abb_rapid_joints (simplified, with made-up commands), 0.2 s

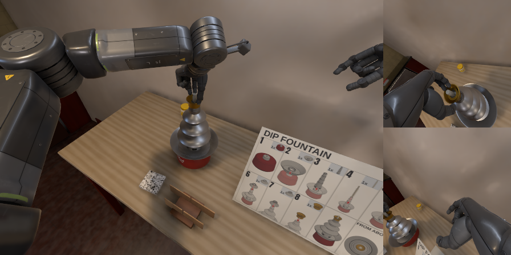R joints 66 50 -23 86 85 -85 37, 540 -286 443, -1 67 -75, 100 2 0, 40, tips 15 8 124, 15 84 125, 6 44 74, -10 40 66, -21 39 60. L joints 105 23 -94 92 -113 97 -83, 536 96 341, 0 0 -100, -86 -52 0, 42, tips 15 -18 124, 24 -76 126, 6 -75 126, -10 -40 66, -21 -39 60. Torso joints 386. Base. Head 11 45. Camera 73 14 661, 70 14 -70, 20 -98 0
T_ROB_R: MoveAbsJ [65.8,49.8,-22.6,85.6,85.1,-84.6,36.7], v10, fine, tool0;
T_ROB_R: g_MoveTo 40.4;
T_ROB_R: Set_thumb [14.9,8.4,124.3];
T_ROB_R: Set_index [15.2,84.2,125.1];
T_ROB_R: Set_middle [6.1,43.5,73.9];
T_ROB_R: Set_ring [-9.6,40.0,65.9];
T_ROB_R: Set_little [-21.0,38.7,59.9];
T_ROB_L: MoveAbsJ [104.7,22.9,-93.6,92.4,-113.3,97.3,-82.6], v10, fine, tool0;
T_ROB_L: g_MoveTo 42.3;
T_ROB_L: Set_thumb [15.1,-18.2,124.4];
T_ROB_L: Set_index [24.1,-75.7,125.7];
T_ROB_L: Set_middle [6.3,-75.4,125.7];
T_ROB_L: Set_ring [-9.7,-39.9,66.1];
T_ROB_L: Set_little [-21.4,-39.0,59.5];
Set_torso [386.0];
Set_base [0.0,0.0,0.0];
Set_head [11.5,44.7];

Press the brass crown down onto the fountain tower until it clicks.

T_ROB_R: Set_thumb [14.8,9.3,124.3];
T_ROB_R: Set_index [15.2,84.4,125.1];
T_ROB_R: Set_middle [6.1,43.5,74.0];
T_ROB_R: Set_ring [-9.7,40.0,65.4];
T_ROB_R: Set_little [-20.8,38.6,59.9];
T_ROB_L: MoveAbsJ [104.9,22.7,-93.5,92.2,-113.1,97.5,-82.8], v20, fine, tool0;
T_ROB_L: g_MoveTo 42.6;
T_ROB_L: Set_thumb [15.2,-18.0,124.4];
T_ROB_L: Set_index [24.1,-75.9,125.7];
T_ROB_L: Set_middle [6.3,-74.9,125.9];
T_ROB_L: Set_ring [-9.8,-39.9,66.2];
T_ROB_L: Set_little [-21.0,-39.1,59.1];
Set_base [0.2,0.1,0.0];
